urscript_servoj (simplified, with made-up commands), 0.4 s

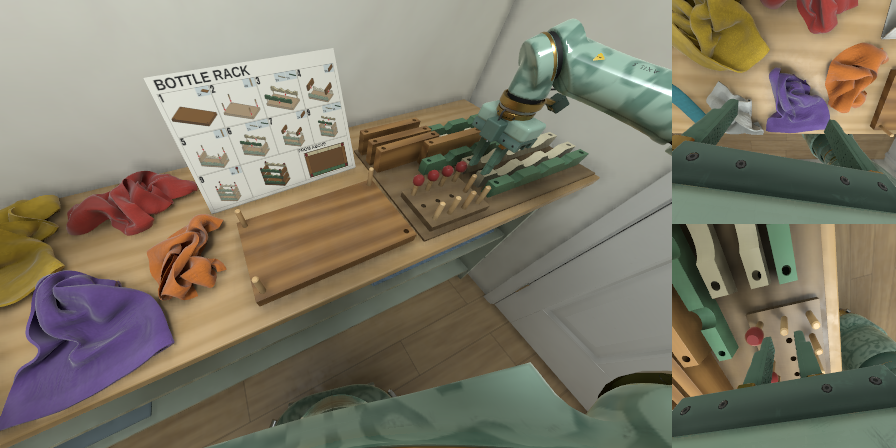R joints 101 65 -84 87 -130 117 61, 534 -430 112, 0 0 -100, -98 -21 0, 26. L joints 148 72 -113 94 160 -142 77, 449 457 270, 0 0 -100, 0 -100 0, 110. Torso joints 238. Base. Camera 183 -15 444, 59 -12 -80, -20 -98 0
right: servoj([1.7667, 1.1276, -1.4653, 1.5132, -2.2639, 2.0348, 1.0666])
right: rq_move(194)
left: servoj([2.5781, 1.2623, -1.9667, 1.6432, 2.7948, -2.4737, 1.3444])
left: rq_move(0)
set_torso([0.238])
set_base([0.000, 0.000, 0.0000])

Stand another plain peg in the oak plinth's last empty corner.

right: servoj([1.7509, 1.1282, -1.4639, 1.5123, -2.2632, 2.0181, 1.0742])
set_base([0.000, 0.000, -0.0002])
